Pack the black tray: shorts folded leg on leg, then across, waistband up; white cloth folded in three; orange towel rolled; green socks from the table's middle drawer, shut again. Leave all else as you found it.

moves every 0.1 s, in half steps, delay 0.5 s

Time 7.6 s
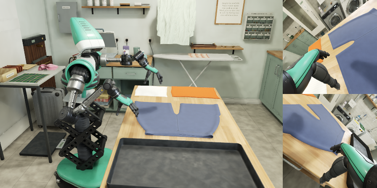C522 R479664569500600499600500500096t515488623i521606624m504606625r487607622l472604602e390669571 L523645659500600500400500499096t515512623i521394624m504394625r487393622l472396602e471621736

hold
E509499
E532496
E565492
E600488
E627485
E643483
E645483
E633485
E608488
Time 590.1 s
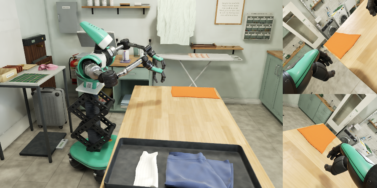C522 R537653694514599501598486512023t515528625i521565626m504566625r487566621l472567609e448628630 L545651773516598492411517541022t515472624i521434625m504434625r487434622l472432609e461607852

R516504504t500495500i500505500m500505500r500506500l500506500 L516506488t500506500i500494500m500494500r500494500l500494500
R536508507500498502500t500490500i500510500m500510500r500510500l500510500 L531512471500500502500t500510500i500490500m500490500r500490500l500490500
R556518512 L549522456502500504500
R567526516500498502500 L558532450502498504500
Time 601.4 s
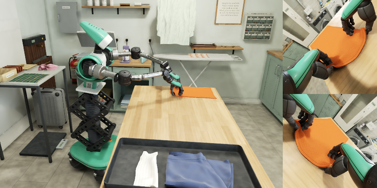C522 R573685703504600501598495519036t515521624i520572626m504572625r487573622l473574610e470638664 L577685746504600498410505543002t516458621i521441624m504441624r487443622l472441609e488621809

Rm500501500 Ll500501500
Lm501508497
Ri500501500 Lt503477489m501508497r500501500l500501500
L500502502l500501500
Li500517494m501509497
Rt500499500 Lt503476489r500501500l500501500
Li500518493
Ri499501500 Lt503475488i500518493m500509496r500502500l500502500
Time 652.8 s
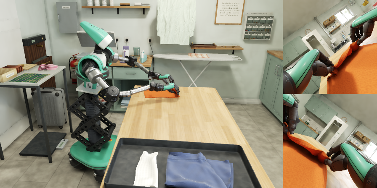C522 R573679695567573512572431513000t525543622i527559627m504552625r487548622l472550610e448665646 L569680740563573472434569530000t514458624i521449626m504449625r487453622l472451609e477647831

hold
R494500500500500502500 L498500500
R490500500 L494500500502500502500
R484498502498502504500 L490500500
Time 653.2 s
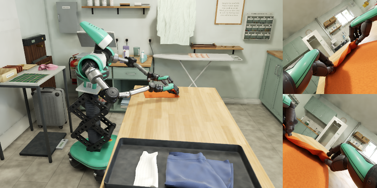C522 R572680695568572512571431513000t525543622i527559627m504552625r487548622l472550610e447665647 L568681740563572472434569529000t514458624i521449626m504449625r487453622l472451609e477648831

R480498503498502506500 L488500500502500504500e502486506
R478496505498500508500 L488500502
R478498503498500508500 L488496502502500504500
R478498503498500508500 L486498500502500506500
R478498503500500508500 L486498500502500506500
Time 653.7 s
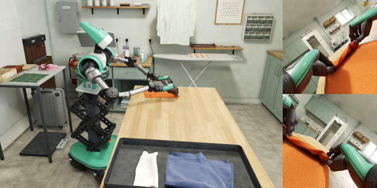C522 R571680695567573512572432513000t525543622i527559627m504552625r487548622l472550610e447665646 L567681740563573472433568530000t514458624i521449626m504450625r487453622l472451609e477648832

R482498503 L490498500
R486500502498500504500 L494498502
L496500502500500502500
R498498500
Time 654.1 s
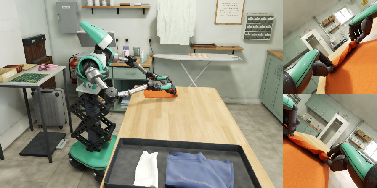C522 R566680696563577511575436513000t525543622i527559627m504552625r487548622l472550610e446664643 L565681740561575473431566531000t514458624i521449626m504450625r487453622l472451609e477646833

hold
hold
Rr500501500l500501500
Rt493513494i493487495m500501499r500508501l499506501
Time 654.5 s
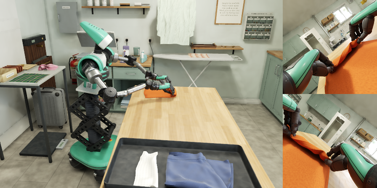C522 R563680696560579510578439514000t525543622i527558627m504552625r487548622l472550610e444663641 L563681740559577474430564531000t514458624i521449626m504449625r487454622l472451609e477645834

Rt491491500i495503498m500514500r499520502l498519501
Rt491477502i495512499m500519501r500521501l498523500
Rt493475502i498515498r501520500l501517499
Ri499514499m500511500r501510498
Rt499494500i500506500l502505499
Rt500498500m500503500
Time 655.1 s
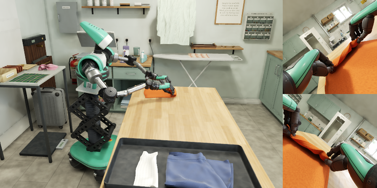C522 R563680696560579510578439514000t523543622i524559627m504554624r487553622l472553610e444663641 L563681740558577474430564531000t514458624i521449626m504450625r487453622l472451609e477644834

hold
Ri500499500
Rt500498501
hold
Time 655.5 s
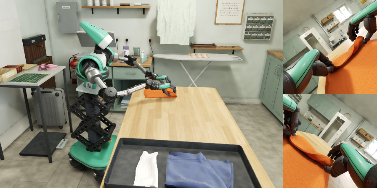C522 R563680696560579510578439514037t515520624i521573625m504572625r487574623l472573610e444663641 L563681740558577474430564531000t514458624i521449626m504450625r487453622l472451609e477644834

hold
hold
Rt501497500
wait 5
R496500502
R492500506
R488502508t501497500
R486502510
R486502510t501496500
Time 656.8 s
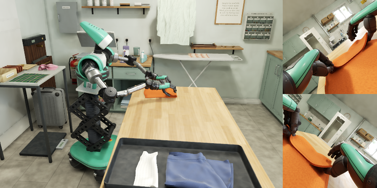C522 R563680696560579510578439514040t515520624i521574625m504575625r487575622l472577609e444663641 L563681740558577474430564531000t514458624i521449626m504450625r487453622l472451609e477645834

R484502510
R488502508
R492500506
R496500504
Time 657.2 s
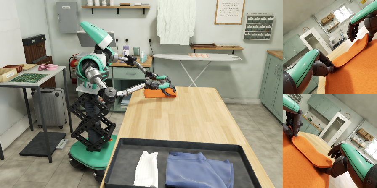C522 R561680698560579510578439514039t515520624i521574625m504575625r487575622l472577609e443663641 L563681740558577474430564531000t514458624i521449626m504450625r487453622l472451609e477645834

hold
Rt500495501
hold
hold
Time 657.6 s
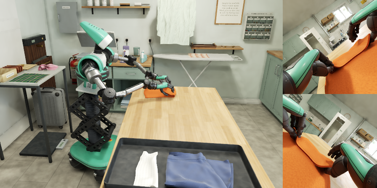C522 R558680699560579510578439514039t515520624i521574625m504575625r487575622l472577609e442664641 L563681740558577474430564531000t514458624i521449626m504450625r487453622l472451609e477645834

Rt500503500i500495500m500495500r500495500l500495500
Rt500504500
Rt500504500i500495500m500495500r500495500l500495500
Rt500504500i500495500m500495500r500495500l500495500
Rt500503500i500495500m500495500r500495500l500495500
Rt500504500i500495500m500495500r500495500l500495500
Rt500504500i500495500m500495500r500495500l500495500
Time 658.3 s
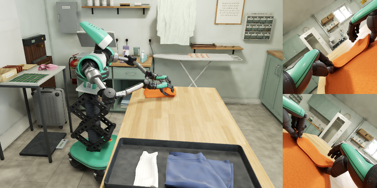C522 R558680700560579510578439514034t515522624i521571625m504571625r487571622l472573609e442664641 L563681740558577474430564531000t514458624i521449626m504450625r487453622l472451609e477645834

Rt500504500i500495500m500495500r500495500l500495500
Rt500504500i500495500m500495500r500495500l500495500
Rt500504500i500494500m500495500r500495500l500495500
Rt500504500i500494500m500495500r500495500l500495500
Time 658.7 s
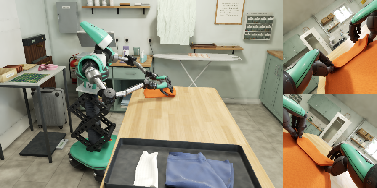C522 R558680700560579510578439514024t515526624i521565625m504565625r487565622l472567609e442665641 L563681740558577474430564531000t514458624i521449626m504450625r487453622l472451609e477644834

Rt500504500i500494500m500495500r500495500l500495500
Rt500505500i500494500m500495500r500495500l500495500
Rt500505500i500494499m500495500r500495500l500495500
Rt500505500i500493498m500495500r500495500l500495500
